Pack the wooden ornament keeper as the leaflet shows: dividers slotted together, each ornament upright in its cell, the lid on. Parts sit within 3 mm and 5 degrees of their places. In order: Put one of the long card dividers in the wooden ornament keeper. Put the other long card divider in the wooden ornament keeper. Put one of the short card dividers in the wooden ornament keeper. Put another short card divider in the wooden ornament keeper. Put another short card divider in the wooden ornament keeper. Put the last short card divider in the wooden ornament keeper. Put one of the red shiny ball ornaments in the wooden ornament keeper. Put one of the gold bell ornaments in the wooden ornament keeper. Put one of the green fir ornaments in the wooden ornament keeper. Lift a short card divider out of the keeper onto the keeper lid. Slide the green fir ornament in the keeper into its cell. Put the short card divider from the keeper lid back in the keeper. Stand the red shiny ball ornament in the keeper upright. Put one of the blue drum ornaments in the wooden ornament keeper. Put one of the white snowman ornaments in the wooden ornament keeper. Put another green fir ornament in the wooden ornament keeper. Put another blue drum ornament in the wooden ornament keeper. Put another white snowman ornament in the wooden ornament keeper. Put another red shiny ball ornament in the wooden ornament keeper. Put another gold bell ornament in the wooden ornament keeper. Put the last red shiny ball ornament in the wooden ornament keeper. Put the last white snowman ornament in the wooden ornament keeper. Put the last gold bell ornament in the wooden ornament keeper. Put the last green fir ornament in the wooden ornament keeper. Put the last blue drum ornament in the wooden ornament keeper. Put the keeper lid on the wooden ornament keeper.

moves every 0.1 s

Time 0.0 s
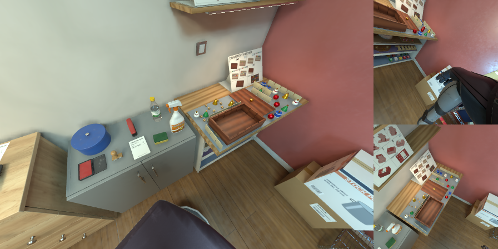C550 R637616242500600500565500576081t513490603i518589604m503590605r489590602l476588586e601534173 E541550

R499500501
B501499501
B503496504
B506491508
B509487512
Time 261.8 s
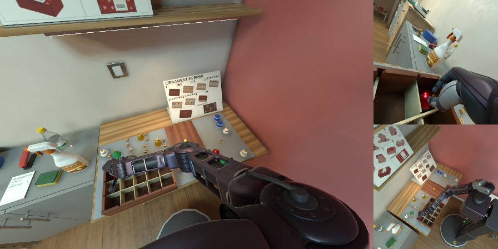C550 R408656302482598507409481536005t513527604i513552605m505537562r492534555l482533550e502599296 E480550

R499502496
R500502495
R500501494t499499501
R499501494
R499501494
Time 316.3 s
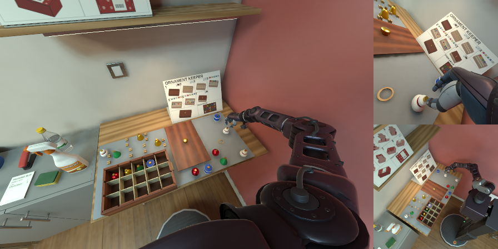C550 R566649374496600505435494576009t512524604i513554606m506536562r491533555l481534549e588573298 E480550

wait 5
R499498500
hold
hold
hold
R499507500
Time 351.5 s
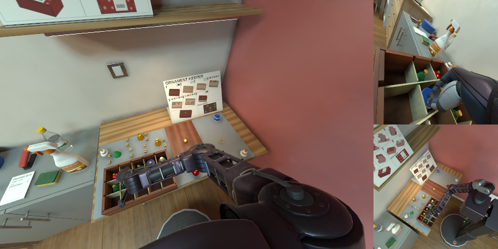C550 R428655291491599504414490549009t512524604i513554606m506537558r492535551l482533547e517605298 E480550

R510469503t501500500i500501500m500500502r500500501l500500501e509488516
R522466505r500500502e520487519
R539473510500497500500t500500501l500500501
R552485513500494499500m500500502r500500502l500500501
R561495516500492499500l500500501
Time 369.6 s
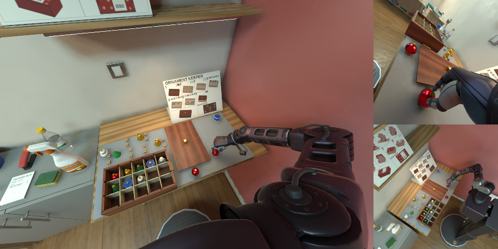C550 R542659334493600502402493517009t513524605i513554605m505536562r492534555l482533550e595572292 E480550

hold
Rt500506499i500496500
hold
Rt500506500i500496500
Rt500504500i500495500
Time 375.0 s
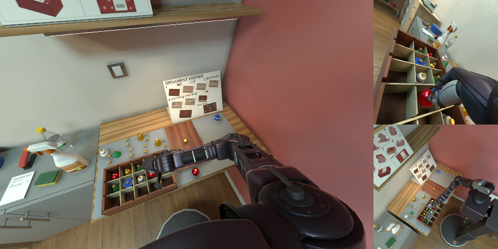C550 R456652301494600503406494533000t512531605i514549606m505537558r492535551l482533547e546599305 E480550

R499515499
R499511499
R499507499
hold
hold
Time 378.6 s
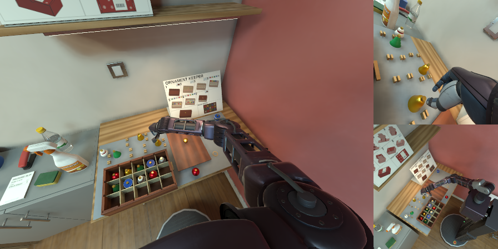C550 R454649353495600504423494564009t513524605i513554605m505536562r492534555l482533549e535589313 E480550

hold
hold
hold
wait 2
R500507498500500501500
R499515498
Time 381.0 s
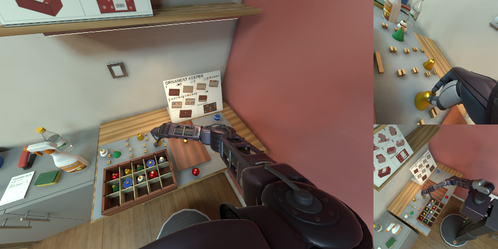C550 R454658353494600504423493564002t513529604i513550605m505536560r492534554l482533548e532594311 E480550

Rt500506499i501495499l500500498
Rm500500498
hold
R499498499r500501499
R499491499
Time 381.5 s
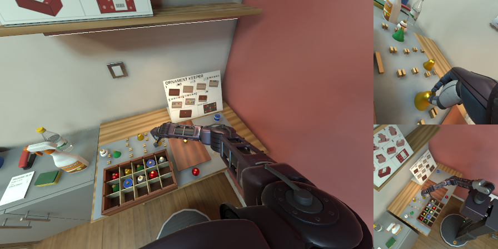C550 R454658353494600504423493564002t512529605i513550606m505537558r492534552l482533547e532594311 E480550

R500481498
R500468497e512484510
R502459493
R505457483
R510463471
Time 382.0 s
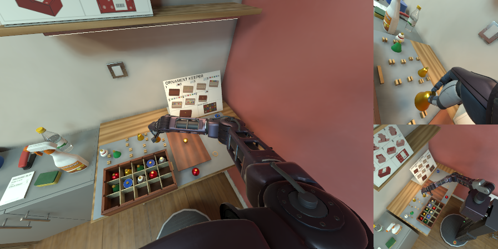C550 R456641348494600505423492564002t512529605i513550606m505537558r492535551l482533547e539587314 E480550

R515476456
R519488445
R520496439
R521499437e523511488
R519500442499499499500
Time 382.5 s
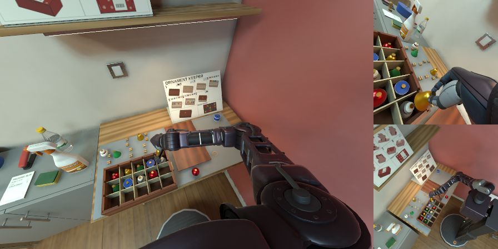C550 R465636322494600505423492564002t512529605i513550606m505537558r492535551l482533547e553591311 E480550

R517502449
R513507461t502505498
R509511472
R504515484
R501516492
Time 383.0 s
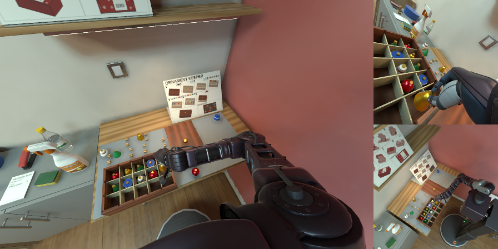C550 R470640307495600505423493563002t513529604i513550606m505537558r492535551l482533547e557596305 E480550

R500511497
hold
hold
hold
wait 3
R498507500501500500500
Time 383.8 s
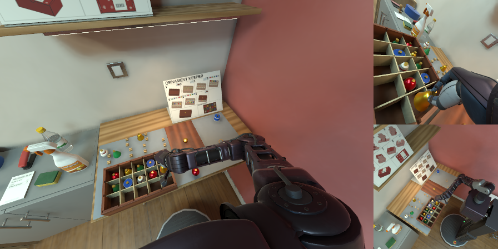C550 R471642307495600504423493563002t513529604i513550606m505537558r492535551l482533547e558597304 E480550

R498516500502500501500
R498523500
R498526499501500501500e500508492
R499523499e499506494
R499518499
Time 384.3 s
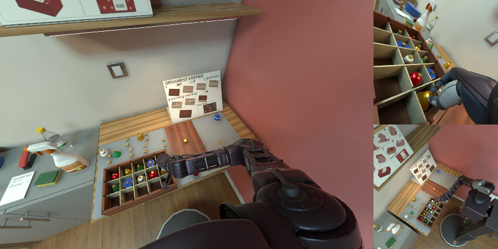C550 R470654307494600506423491563002t513529604i513550606m505537558r492535551l482533547e557601301 E480550

R499512500
R499508500
hold
R500501499
hold
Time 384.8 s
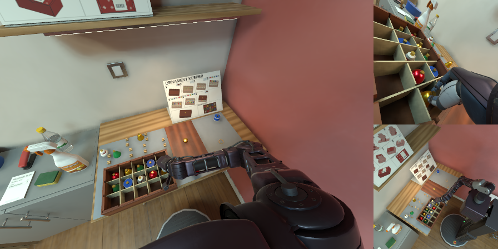C550 R470656307493600506423491563002t513529604i513550606m505537558r492535551l482533547e557603299 E480550

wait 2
Rt500502500i500497499
Rt499500500i500499500
Rt500498500i500502500
Rt501497500i500504500
Rt501497500
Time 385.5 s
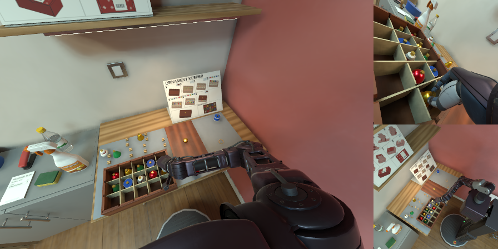C550 R470656307493600506423491563005t513527604i513551606m505537558r492535551l482533547e557603299 E480550

Rt500499500i499503500m500500501r500500501l500500501
Rm500500502r500500502
Rl500500501
Rt500499500m500500502r500500502l500500501
Rm500500502l500500501
Rl500500501
Rm500500502r500500501l500500501
Rl500500501
R499499499t500501500i500497499r500499501l501500501
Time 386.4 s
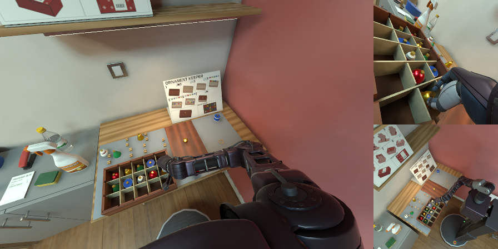C550 R470656307493600506423491563009t513525604i513554606m506536562r492534555l482533549e557603299 E480550

R499493499i500498500
R497486499i500499500
R490480496500497499500
R480478493499493498500
R470484490497489497500
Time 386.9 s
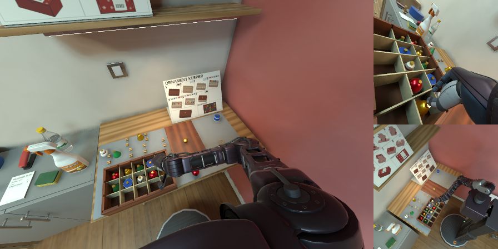C550 R466649306494600505420492560007t513525604i513553606m506536562r492534555l483533550e554601302 E480550

R467493489497488496500e467493515
R474501491498490497500
R484504495499494498500
R494503497499497499500
R498501498
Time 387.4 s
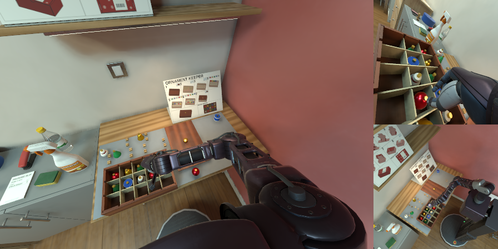C550 R456649302498600501412498548007t513525604i513553606m506536562r492534555l483533550e543599306 E480550

hold
hold
hold
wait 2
R499506499501500501500
R499511499501500502500
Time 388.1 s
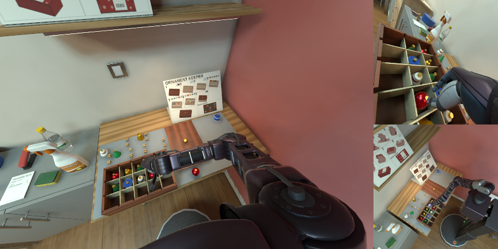C550 R456650302497600502412497548007t513525604i513553606m506536562r492534555l483533550e543599306 E480550

R500514498502499503500
R500514498502499503500
R500511499
R499508499
R499505499
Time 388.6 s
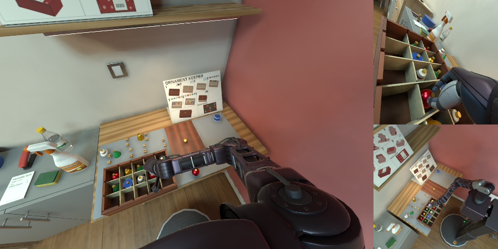C550 R456655302494600503412493547007t513525604i513553606m506536562r492534555l483533550e545602303 E480550

R499504499
hold
R499501499
R498501499
R498501498
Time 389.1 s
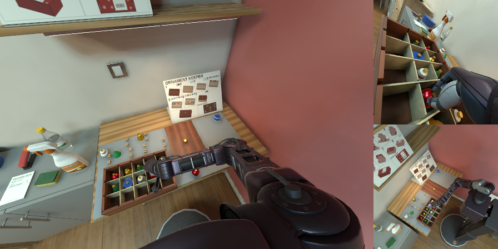C550 R456657302494600504412493547007t513525604i513553606m506536562r492534555l483533550e545603303 E480550

Rt499501500
R499500498
hold
hold
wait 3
R499500499
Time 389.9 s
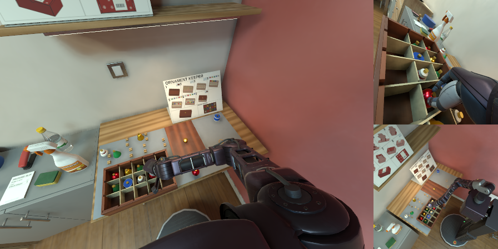C550 R456657301494600504412493547006t512526604i513553606m506536562r492534555l483533550e544603302 E480550

Rt501500500
R499499499i500499499
R499498499
R499497500
R499496500i500501500
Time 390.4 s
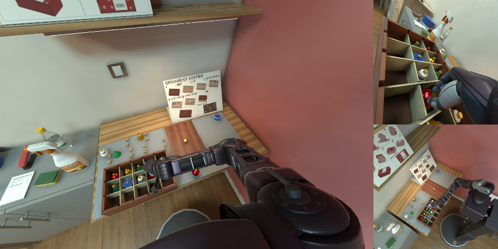C550 R456656301494600504412493547006t513526604i513552605m506536562r492534555l483533550e545603302 E480550

R499491499i500501501
R499486499
R499484499
R499485499
R499490499
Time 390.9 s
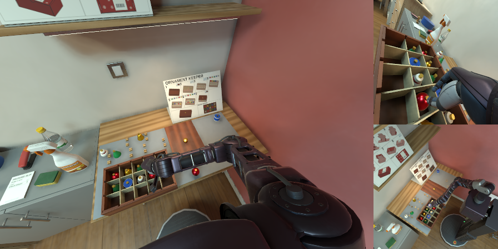C550 R456649301494600504412493547006t513526604i513553606m506536562r492534555l483533550e545601304 E480550

hold
hold
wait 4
R501492499t500498500i500502500
R506484500e507490507
R522483502500498500500e523485507
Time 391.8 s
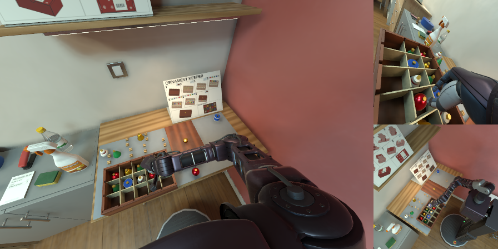C550 R457646301494600504412493547008t513525604i513554606m506536562r492534555l483533550e546599306 E480550

R540487503500497500500e542482504
R555493504500496501500e557478498
R561498504500495500500
R563500504500495500500
R563500504499495500500
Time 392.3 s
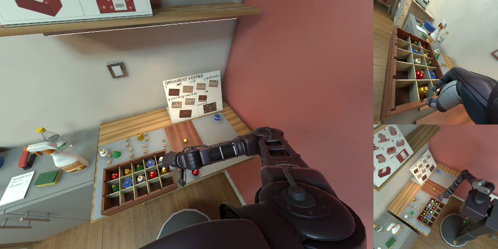C550 R483642304493600504409492541009t513524604i513555606m506536562r492534555l483533550e572588303 E480550

R562500504499495500500
R558501504500495500500
R547506503500496500500
R535510503
R520515502500499499500
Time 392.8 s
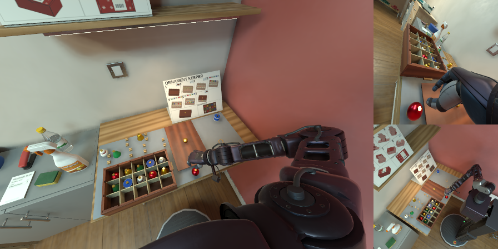C550 R507644306492600503406492534009t513524604i513555606m506536562r492534555l483533550e593573293 E480550

R508516501
R502512500
hold
hold
hold
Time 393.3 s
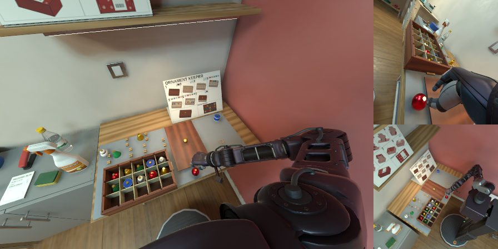C550 R512649306493600503406492534009t513524604i513555606m506536562r492534555l483533550e594574292 E480550

hold
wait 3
R499508500
R498515500
R498518500499500500500
R499516500
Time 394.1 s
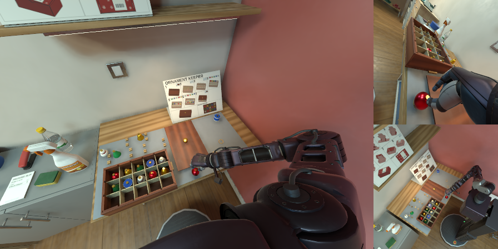C550 R511653306493600503406493534009t513524604i513555606m506536562r492534555l483533550e593576292 E480550

R499514500
R499511500
R499507500
hold
hold
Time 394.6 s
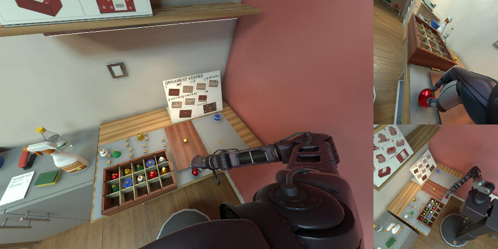C550 R511658306493600502406493534009t513524604i513555606m506536562r492534555l483533550e591579292 E480550

hold
Rt500505500i500494500
hold
Rt500505500i501494500
Rt500505500i500499500
Rt500505500
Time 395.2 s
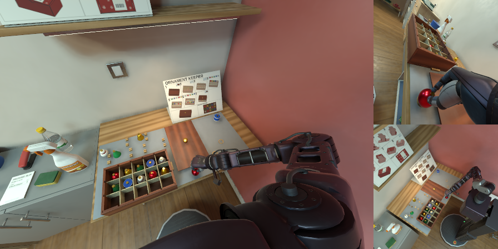C550 R511658306493600502406493534003t513528605i513550606m506536562r492534555l483533550e591579292 E480550

Rt500506499
Rt500504499i500497499
Rt501506498i502491497m500500499r500500499
Rm500500498r500500498l500500498
Ri501493498m500500497r500500497
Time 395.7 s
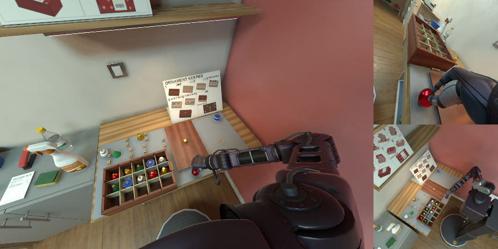C550 R511658306493600502406493534001t512530605i513550606m506537562r492534555l483533550e591579292 E480550

Rm500500497l500500498
Rl500500498
hold
Rm500500499r500501499
R499500500
hold
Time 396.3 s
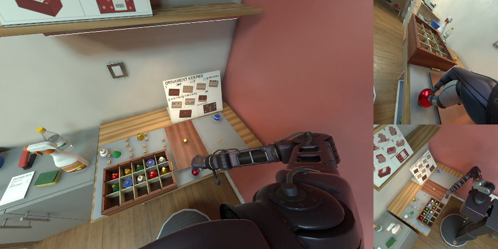C550 R511658306493600502406493534000t512530605i513549606m506537558r492534552l482533546e591579292 E480550

R499498500
R499496499
R499488499
R499479499
R496465499e505478505
